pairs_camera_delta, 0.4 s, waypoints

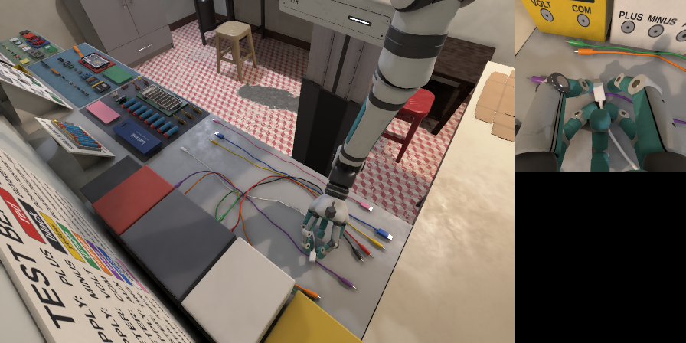R 157 207 648, -33 94 7, -29 -17 94, 29, tips 0 -29 146, 28 -9 147, 3 17 145, 12 -17 93, -17 3 145. Base. Camera 669, -3 -60 -80

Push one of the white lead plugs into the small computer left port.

position x=+2 y=-10 z=+0 rotation rx=-1.7 ry=-4.6 rz=-5.2 grip=-1 thumb thumb_x=+0 thumb_y=+0 thumb_z=+0 index index_x=+0 index_y=+0 index_z=+0 middle middle_x=+2 middle_y=-3 middle_z=+1 ring ring_x=+0 ring_y=+0 ring_z=+0 little little_x=+1 little_y=-3 little_z=+1
